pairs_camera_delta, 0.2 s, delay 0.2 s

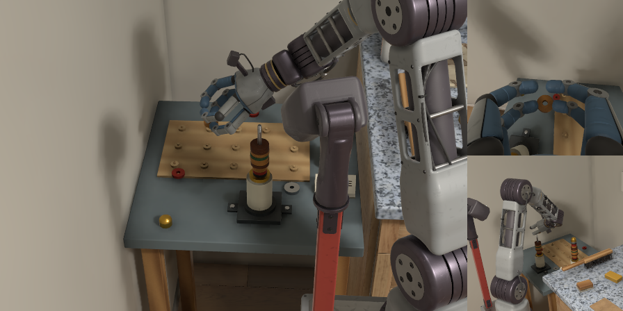R -58 -79 1553, -83 46 33, -5 -64 76, 10, tips 18 -17 128, 18 9 127, -18 19 131, -18 -19 132. Camera 1118, -2 -77 -64

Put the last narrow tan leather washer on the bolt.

position x=+56 y=-3 z=-75 rotation rx=+0.0 ry=-0.9 rz=-3.1 grip=+1 thumb thumb_x=+0 thumb_y=-1 thumb_z=+1 index index_x=+0 index_y=+0 index_z=+0 middle middle_x=+0 middle_y=-10 middle_z=-4 ring ring_x=+0 ring_y=+10 ring_z=-4
